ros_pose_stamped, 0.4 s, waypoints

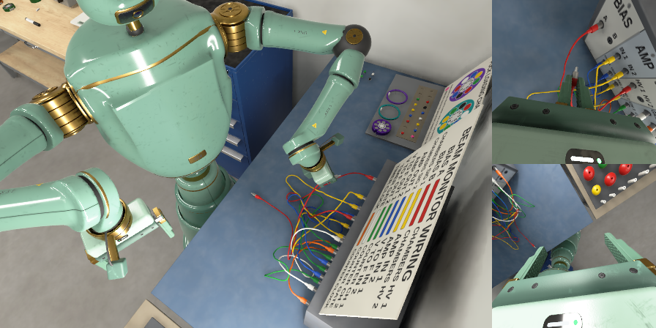R 419 -223 405, 0 0 -100, 0 -100 0, 110. L 416 298 153, 17 44 -88, 94 -35 0, 11. Base. Camera 749 -115 993, -52 23 -82, 55 83 -11
right_pose: {position: {x: 0.4192, y: -0.2234, z: 0.4051}, orientation: {x: -1.000, y: 0.000, z: 0.001, w: 0.000}}
right_gripper: {position: 0.1100}
left_pose: {position: {x: 0.4165, y: 0.2977, z: 0.1526}, orientation: {x: -0.797, y: -0.553, z: -0.201, w: 0.140}}
left_gripper: {position: 0.0108}
base: {forward: 0.0000, left: 0.0000, turn_left: 0.000}

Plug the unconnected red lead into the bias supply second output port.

right_pose: {position: {x: 0.4192, y: -0.2234, z: 0.4054}, orientation: {x: -1.000, y: 0.000, z: 0.000, w: 0.000}}
left_pose: {position: {x: 0.4285, y: 0.3195, z: 0.1554}, orientation: {x: -0.871, y: -0.426, z: -0.219, w: 0.108}}
left_gripper: {position: 0.0000}
base: {forward: 0.0000, left: 0.0002, turn_left: 0.000}
